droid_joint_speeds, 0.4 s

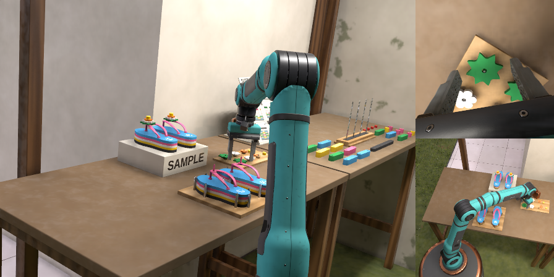R joints 29 16 93 0 71 -3, 715 -356 34, 0 0 -100, 44 90 0, 68. Camera -636 732 526, 80 -55 -25, -54 -83 11

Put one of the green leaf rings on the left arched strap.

[0.00, 0.00, 0.01, 0.00, -0.01, 0.00, 0.38]
